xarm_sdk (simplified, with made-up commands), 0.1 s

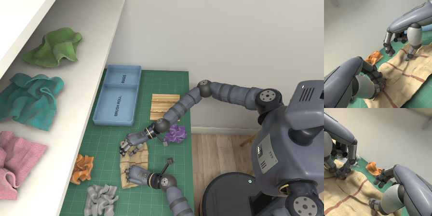R 706 -86 811, 51 35 -78, 71 34 62, 33, tips 15 23 124, 24 71 125, 6 71 125, -10 41 66, -21 39 59. L 672 15 802, 46 -20 -86, -82 26 -50, 0, tips 16 -42 124, 24 -53 125, 6 -53 125, -10 -42 60, -22 -40 54. Base. Camera 513 447 1840, 3 -63 -78, -100 -4 0
right.set_servo_cartesian([706.5, -85.8, 811.0, 141.9, -4.3, 119.2])
right.set_gripper_position(292)
right.move_thumb(15.1, 22.8, 124.3)
right.move_index(23.9, 71.0, 125.3)
right.move_middle(6.3, 70.5, 125.1)
right.move_ring(-9.5, 40.6, 65.6)
right.move_little(-21.4, 38.7, 59.4)
left.set_servo_cartesian([672.1, 14.7, 801.7, -149.9, -2.7, -109.3])
left.set_gripper_position(0)
left.move_thumb(15.8, -41.6, 123.8)
left.move_index(24.0, -53.5, 124.7)
left.move_middle(6.1, -52.9, 124.9)
left.move_ring(-10.3, -41.8, 59.9)
left.move_little(-21.6, -40.5, 54.5)
base.move(0.0, 0.0, 0.0)

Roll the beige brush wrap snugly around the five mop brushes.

right.set_servo_cartesian([707.4, -84.8, 810.7, 143.1, -4.1, 118.3])
right.set_gripper_position(300)
right.move_thumb(15.1, 21.7, 124.3)
right.move_index(23.9, 72.1, 125.3)
right.move_middle(6.2, 71.6, 125.1)
right.move_ring(-9.5, 40.4, 65.6)
right.move_little(-21.2, 39.0, 59.3)
left.set_servo_cartesian([672.2, 14.9, 801.6, -150.1, -2.8, -110.6])
left.set_gripper_position(4)
left.move_thumb(15.8, -45.1, 122.8)
left.move_index(23.7, -52.0, 124.2)
left.move_middle(6.4, -51.2, 124.2)
left.move_ring(-10.5, -42.0, 59.8)
left.move_little(-21.0, -40.4, 54.1)
